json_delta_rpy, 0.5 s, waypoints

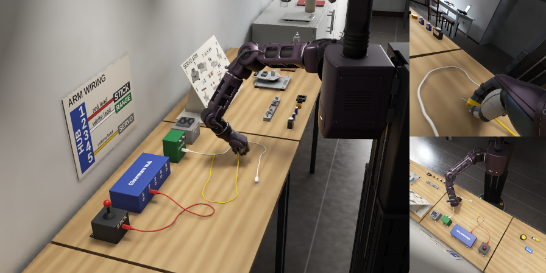R 366 -331 37, -1 -21 -98, -100 5 0, 8, tips 12 29 104, 20 49 105, 5 50 105, -8 34 51, -17 33 46. Base. Camera 310 1221 1003, 10 -86 -50, -99 -10 -4

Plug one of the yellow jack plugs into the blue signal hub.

{"arm": {"position": {"x": -0.2, "y": 0.0, "z": 15.7}, "rotation": {"roll": 0.7, "pitch": 0.1, "yaw": 0.0}, "grip": 0.00, "thumb": {"thumb_x": 1.9, "thumb_y": 10.0, "thumb_z": -3.0}, "index": {"index_x": -0.3, "index_y": -5.1, "index_z": -2.0}, "middle": {"middle_x": -0.3, "middle_y": -3.9, "middle_z": -2.0}, "ring": {"ring_x": 0.1, "ring_y": 0.9, "ring_z": -3.5}, "little": {"little_x": -0.4, "little_y": 0.2, "little_z": -3.0}}, "base": {"forward": 0.3, "left": 0.0, "turn_left": 0.0}}
